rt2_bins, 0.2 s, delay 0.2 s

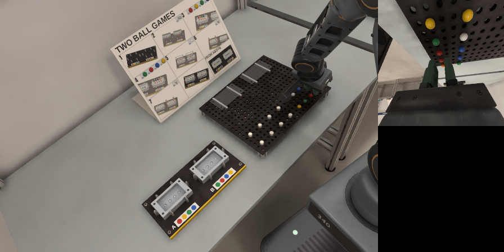R -109 -357 40, -37 -7 -93, 17 -99 0, 18. Base. Camera 459 50 751, -19 -59 -78, -83 52 -19

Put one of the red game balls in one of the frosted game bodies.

0 127 127 122 128 128 128 207 128 128 128
